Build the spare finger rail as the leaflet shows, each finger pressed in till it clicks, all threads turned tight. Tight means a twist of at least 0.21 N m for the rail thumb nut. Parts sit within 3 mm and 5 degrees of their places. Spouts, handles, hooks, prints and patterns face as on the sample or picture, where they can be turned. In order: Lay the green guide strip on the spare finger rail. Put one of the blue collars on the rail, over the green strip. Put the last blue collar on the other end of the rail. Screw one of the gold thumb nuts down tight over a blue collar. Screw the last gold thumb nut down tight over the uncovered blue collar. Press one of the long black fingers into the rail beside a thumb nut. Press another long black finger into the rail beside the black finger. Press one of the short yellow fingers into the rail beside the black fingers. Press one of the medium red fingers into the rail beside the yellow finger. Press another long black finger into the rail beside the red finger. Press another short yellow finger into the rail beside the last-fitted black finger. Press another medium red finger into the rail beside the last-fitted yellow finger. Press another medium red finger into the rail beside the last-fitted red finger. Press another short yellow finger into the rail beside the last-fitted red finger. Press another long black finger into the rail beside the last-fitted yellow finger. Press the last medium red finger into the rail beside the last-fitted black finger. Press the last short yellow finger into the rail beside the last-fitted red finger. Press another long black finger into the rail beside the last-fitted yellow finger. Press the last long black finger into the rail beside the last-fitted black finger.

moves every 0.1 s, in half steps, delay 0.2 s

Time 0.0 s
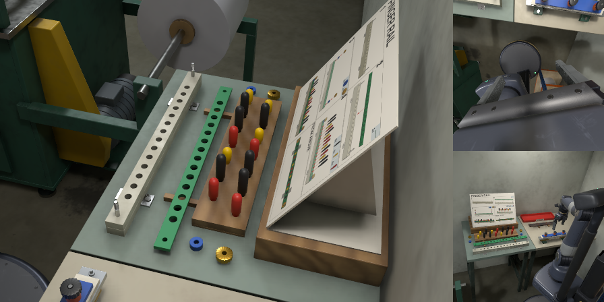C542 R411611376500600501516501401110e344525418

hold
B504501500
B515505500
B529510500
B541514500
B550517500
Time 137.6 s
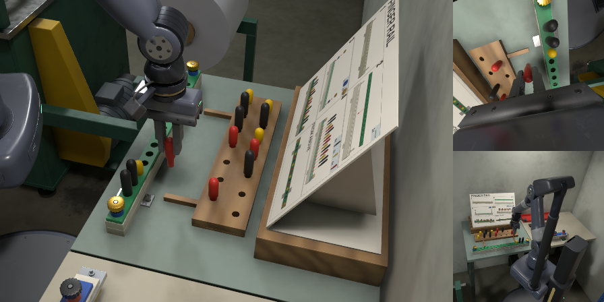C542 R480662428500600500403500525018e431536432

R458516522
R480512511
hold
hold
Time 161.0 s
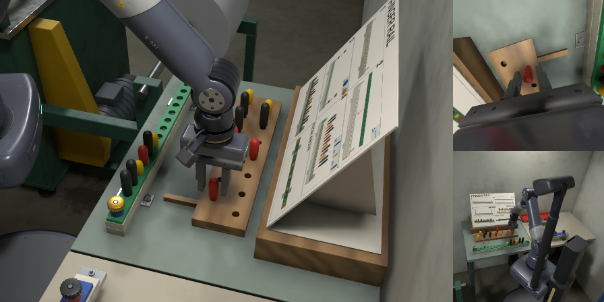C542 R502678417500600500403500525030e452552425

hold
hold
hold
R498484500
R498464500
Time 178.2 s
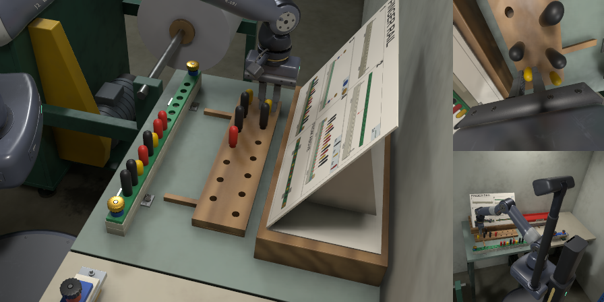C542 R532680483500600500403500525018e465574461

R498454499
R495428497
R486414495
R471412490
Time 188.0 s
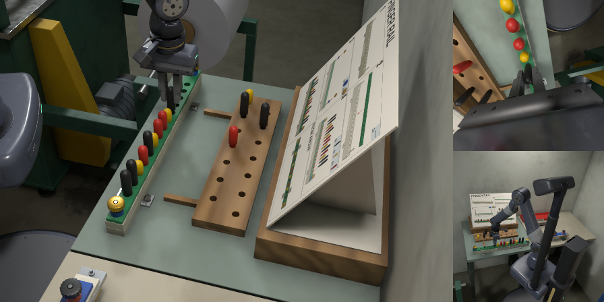C542 R479671475500600500403500525018e436541457

hold
hold
R500520498
R500512498
R498504499
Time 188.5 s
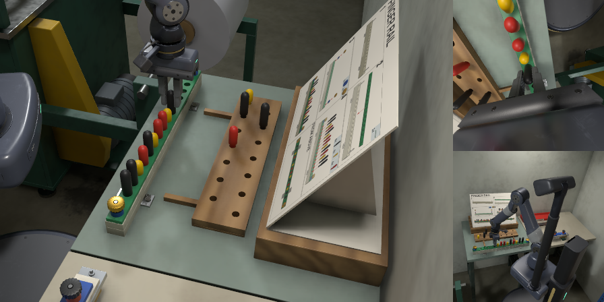C542 R479672475500600500403500525018e438542457

R498498499
hold
R500496498
hold
hold
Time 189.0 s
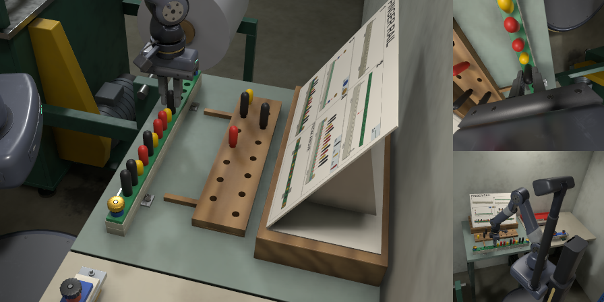C542 R479672475500600500403500525018e437542457

R500496498500500500514
hold
hold
hold
R498492499
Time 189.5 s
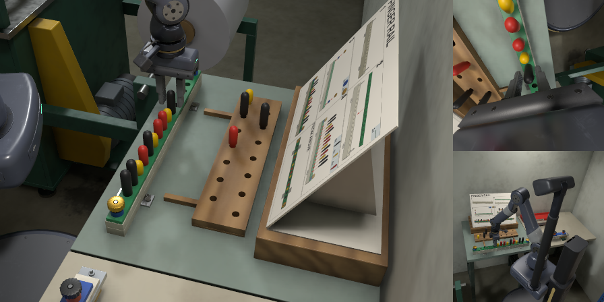C542 R479672475500600500403500525032e437542457

R498476499
R505452495
R516428490
R536438477500500500503
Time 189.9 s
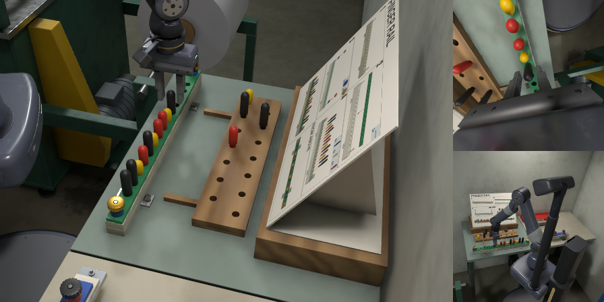C542 R479668475500600500403500525032e435540456

R565476460
R585512449
R590526446
R585528449
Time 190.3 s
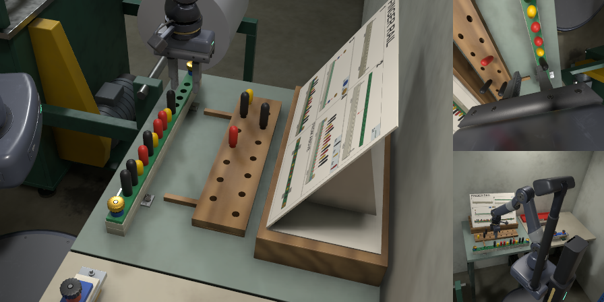C542 R489659468500600500403500525035e433538451

R583526452
R569526459
R541524474
R518518488
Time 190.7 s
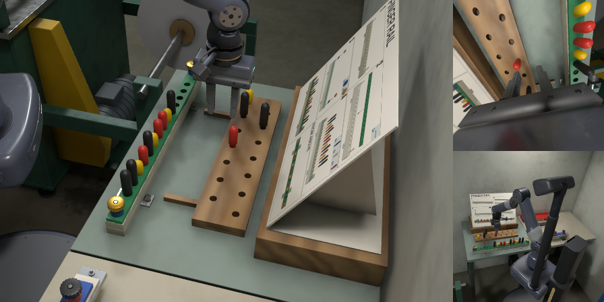C542 R508666457500600500403500525035e447547447

hold
R500500498
hold
hold
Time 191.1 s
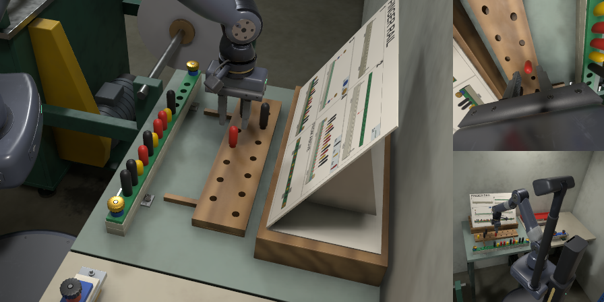C542 R512669455500600500403500525035e452551445

R498508500
R498518500
R500528500
R500534498
R500530498
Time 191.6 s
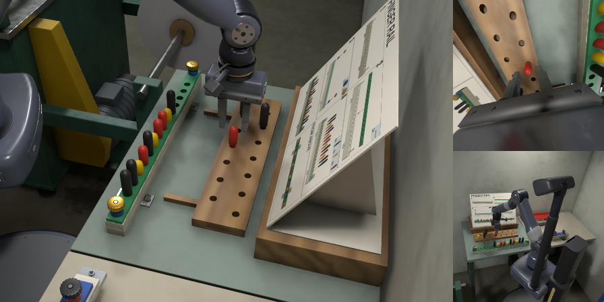C542 R512672455500600500403500525035e453552446

R498522499
R498510499
hold
hold
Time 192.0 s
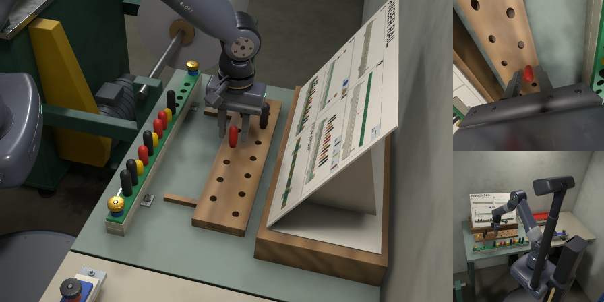C542 R512678455500600500403500525035e456556446

R498498500500500500474
hold
hold
R500498498
hold
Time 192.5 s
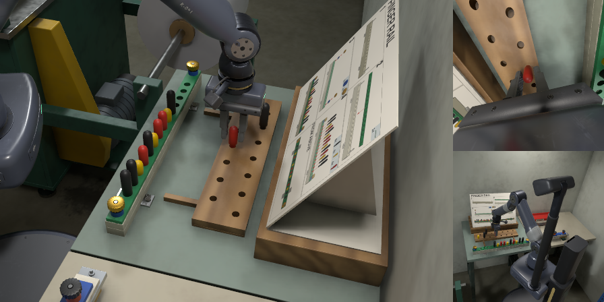C542 R512678455500600500403500525021e456556446

hold
R498496499
R498486499
R498470500
R493444504
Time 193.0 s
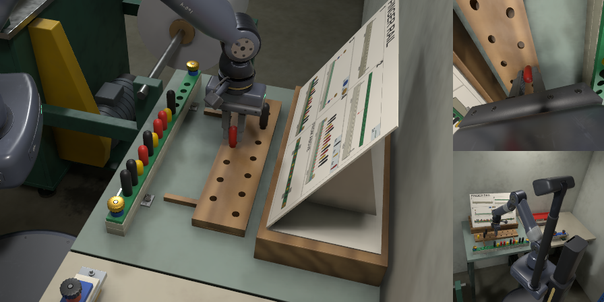C542 R512678455500600500403500525018e456556446

R484424510
R465428525
R446448541
R432474553
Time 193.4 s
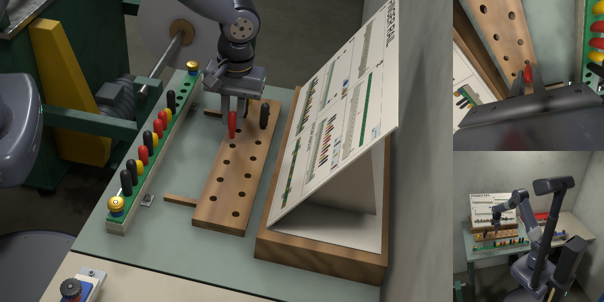C542 R511667456500600500403500525018e450549446

R425496559
R425508559
R425510559
R431512555
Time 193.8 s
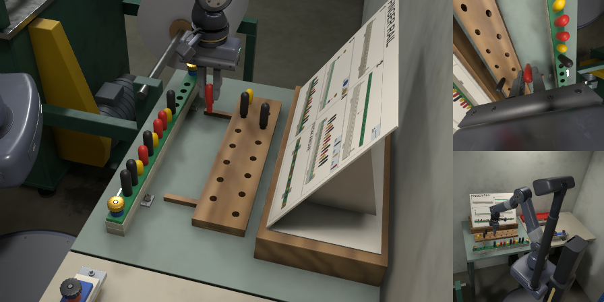C542 R497660467500600499403500525018e439542451

R438518550
R460522532
R482524512
R494516501
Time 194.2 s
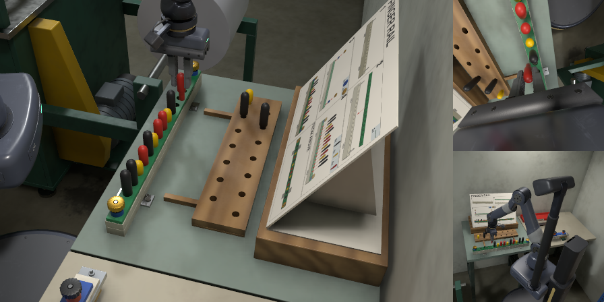C542 R482663480500600499403500525018e433539457

hold
hold
R500508498
R500518498
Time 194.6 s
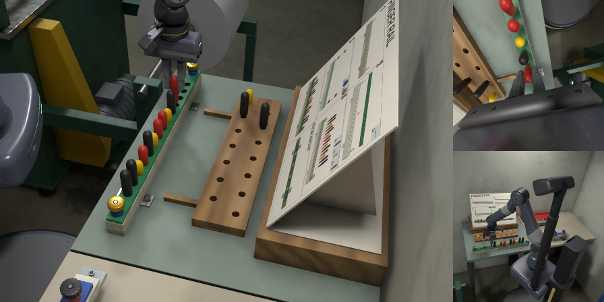C542 R480667482500600499403500525018e434541459

R500526498
R500528498
R500528498
R500530498
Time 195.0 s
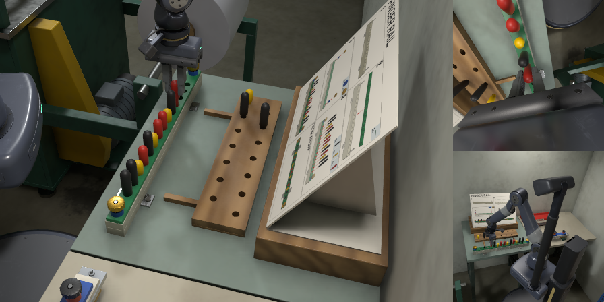C542 R480671482500600499403500525018e437542460

R500532498
R500538498
R500526498
hold
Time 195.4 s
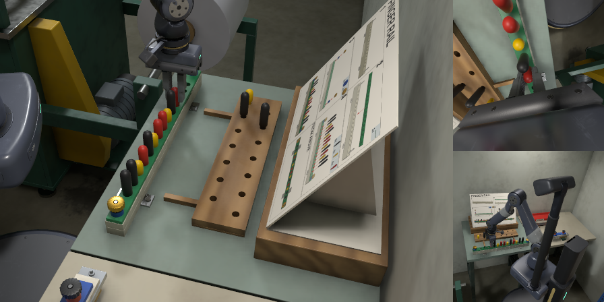C542 R480675482500600500403500525018e440545462

R498518499
R498512499
R498504499
R498498499
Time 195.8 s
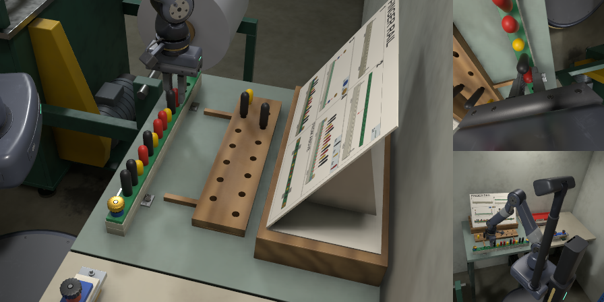C542 R480675482500600500403500525018e440545461

R498496499
hold
hold
R500496498500500500515
hold
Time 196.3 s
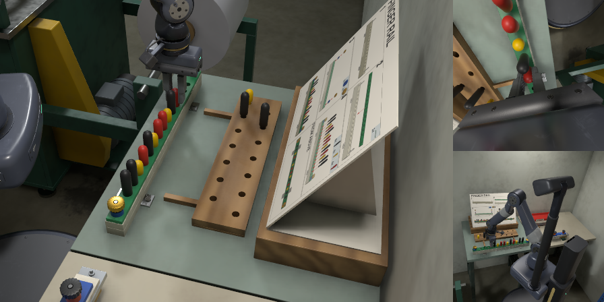C542 R480675482500600500403500525018e439545461

hold
hold
R498492500
R498480500
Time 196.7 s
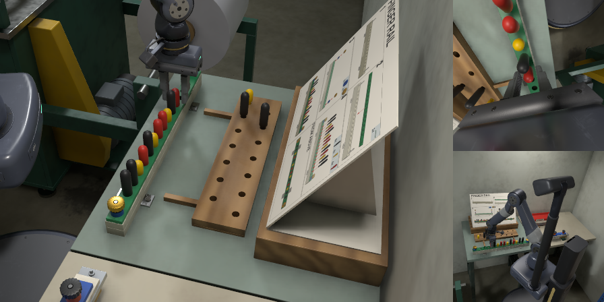C542 R480675482500600499403500525033e439545461

R506460501
R519438504
R541440509
R565464516
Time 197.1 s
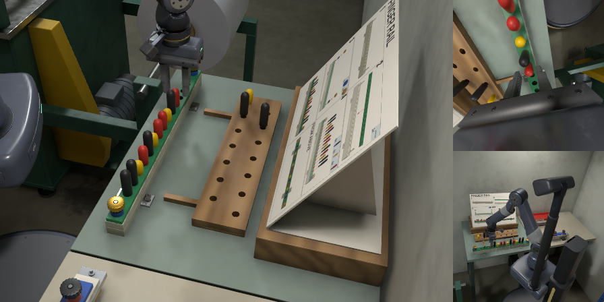C542 R481668482500600500403500525033e437542460

R581490522
R586508523
R588516525
R588518525
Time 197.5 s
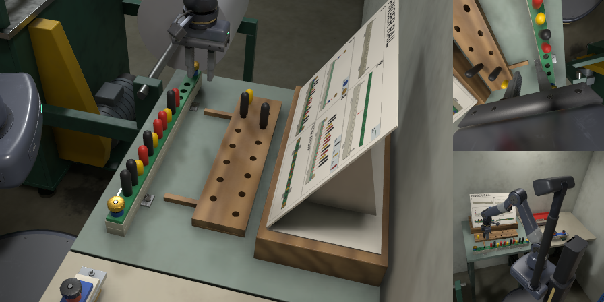C542 R496662486500600500403500525033e439544460

R583522522
R574528520
R555530514
R528528506
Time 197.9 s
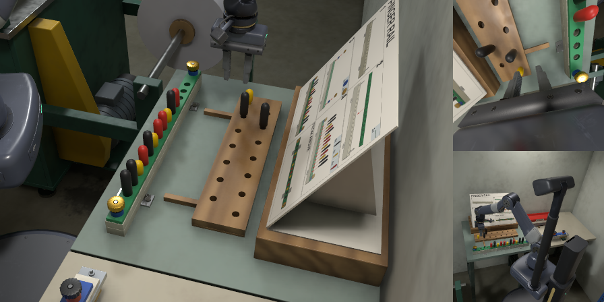C542 R516667491499600499403500525033e452556463

R508520500
hold
hold
hold
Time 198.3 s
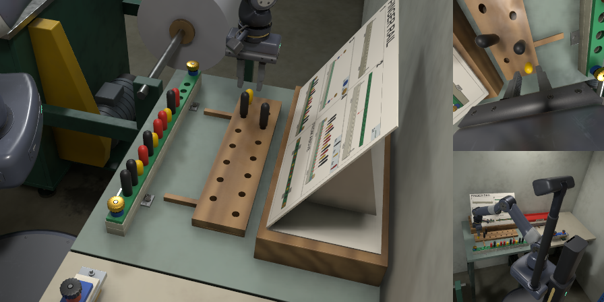C542 R522672492500600499403500525033e458565465

hold
R498514500
R498528500
R498532499
R498528499
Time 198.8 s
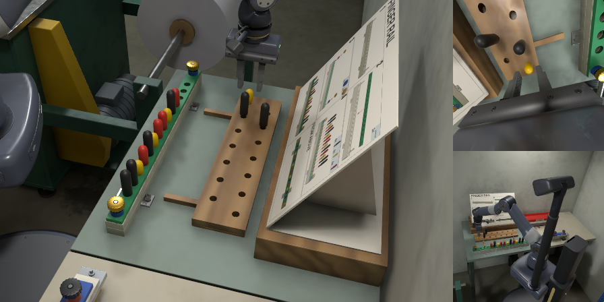C542 R522674492500600500403500525033e458566466

R498516499
hold
R500498498
R500498498500500500476
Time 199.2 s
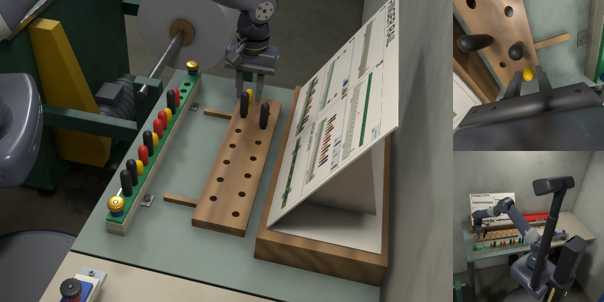C542 R522680493500600500403500525033e460569466

hold
hold
hold
hold
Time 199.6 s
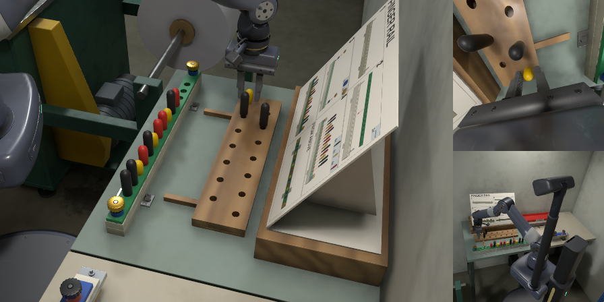C542 R522680493500600499403500525023e460569466

hold
hold
R498486499
R498470499
R491444496
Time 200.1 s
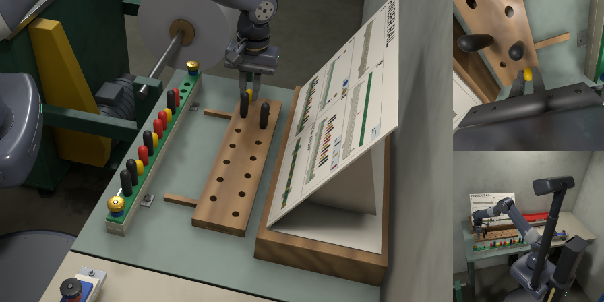C542 R522679493500600499403500525018e460569466

R478428495
R451432493
R428454490
R413472490
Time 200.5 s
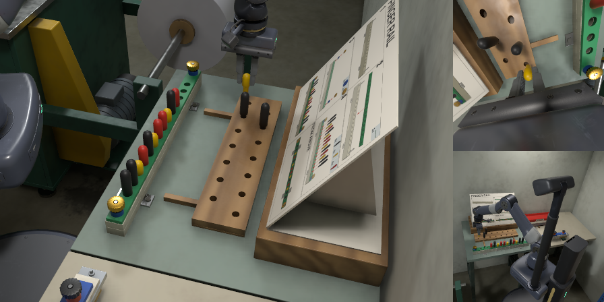C542 R518667492500600500403500525018e455561465

R409486488
R407492487
R407496487
R417512489
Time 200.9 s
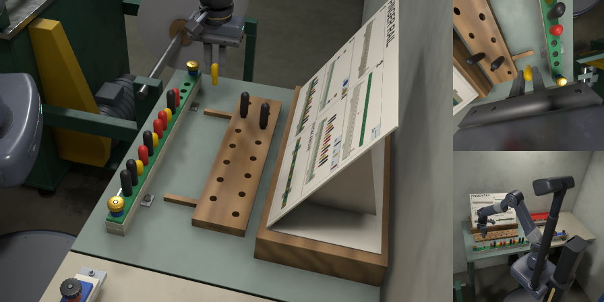C542 R499662490500600500403500525018e443548463

R432526491
R462530495
R485528495
R495518497
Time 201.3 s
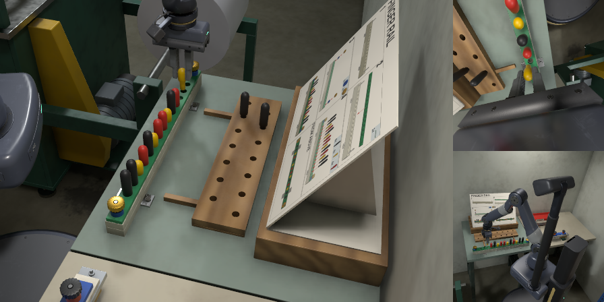C542 R483665489500600499403500525018e435542462

hold
hold
R500508498
R500520498
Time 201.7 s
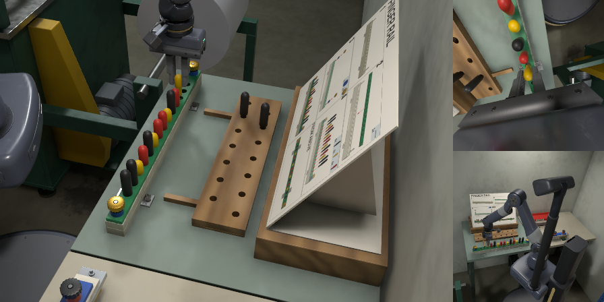C542 R482669489500600499403500525018e436543463

R500526498
R500526498
R500526498
R500530498502500500500
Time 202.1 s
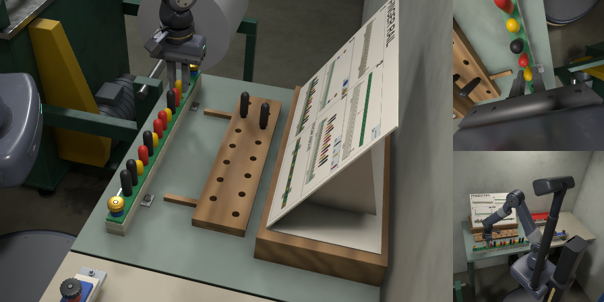C542 R482673489500600499403500525018e438545464

R500530498
R500530500
R500528498
R500526498
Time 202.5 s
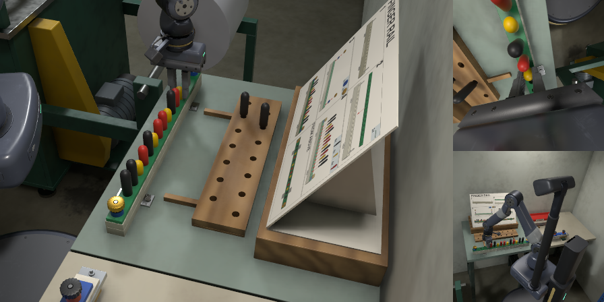C542 R482677488500600500403500525018e441547465

R500520498
R498512499
R498504499
R500498498
hold
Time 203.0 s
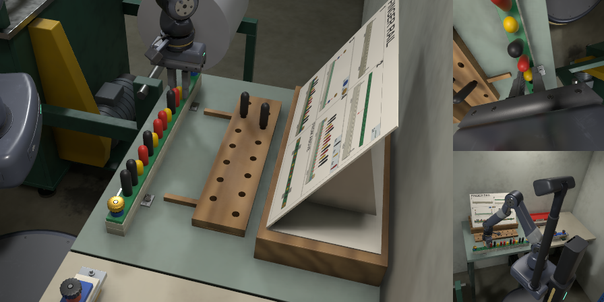C542 R482677488500600500403500525018e441548465

hold
R500496498500500500515
hold
hold
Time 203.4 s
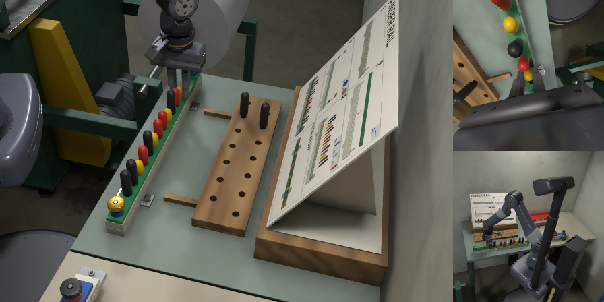C542 R482677488500600500403500525018e441547465

hold
R498498500
R498486500
R503470497
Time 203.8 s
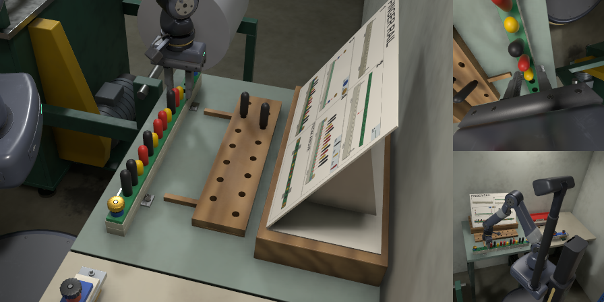C542 R482676488500600500403500525033e441547465

R518448490
R539438483
R562456475
R583478468
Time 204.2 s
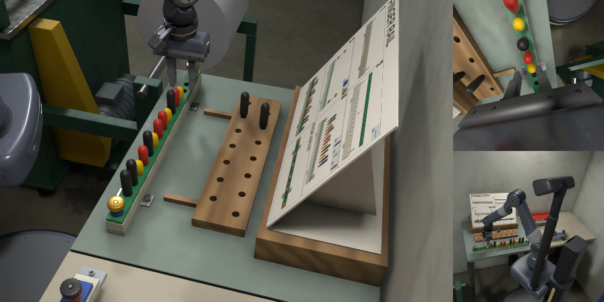C542 R485668487500600500403500525033e438544463

R589494467
R593496466
R592498464
R590498464
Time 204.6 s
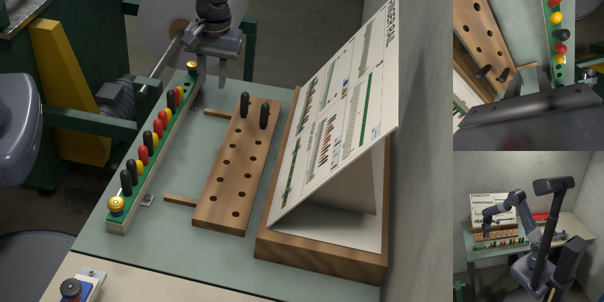C542 R503664481500600500403499525033e443547458

R587498467
R581500469
R556506477
R528512489
